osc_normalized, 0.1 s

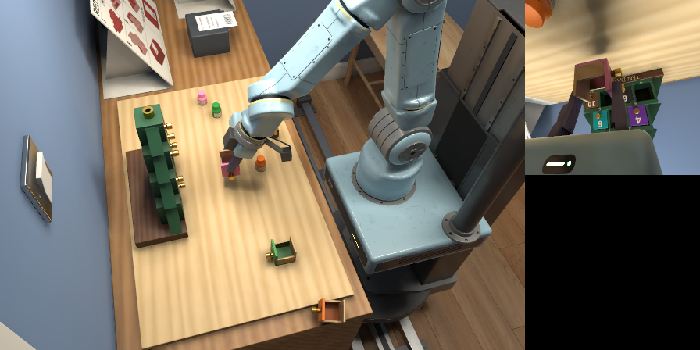R 457 -4 899, 43 -4 -90, 10 99 0, 43. Camera 552 617 1678, -16 -59 -79, -97 25 0

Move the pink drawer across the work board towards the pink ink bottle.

[-0.002, -0.066, 0.001, 0.000, -0.002, 0.065, -0.06]
